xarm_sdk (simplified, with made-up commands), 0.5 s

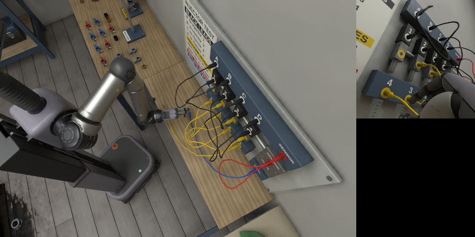R 457 -320 942, 80 -40 -44, 9 -64 77, 9, tips 12 24 104, 13 54 105, 6 36 62, -8 33 55. Base. Camera 174 -617 1819, 24 31 -92, 66 -75 -8
arm.set_servo_cartesian([457.4, -319.7, 942.3, 119.6, -28.3, 48.2])
arm.set_gripper_position(94)
arm.move_thumb(12.3, 23.8, 104.2)
arm.move_index(13.0, 54.3, 105.5)
arm.move_middle(5.6, 36.3, 62.0)
arm.move_ring(-8.3, 33.5, 55.2)
base.move(0.0, 0.0, 0.0)

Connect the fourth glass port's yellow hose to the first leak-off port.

arm.set_servo_cartesian([447.4, -268.2, 908.2, 139.6, -33.1, 52.2])
arm.set_gripper_position(100)
arm.move_thumb(12.6, 24.3, 104.3)
arm.move_index(12.8, 54.2, 105.5)
arm.move_middle(4.7, 36.3, 62.2)
arm.move_ring(-8.3, 33.7, 54.8)
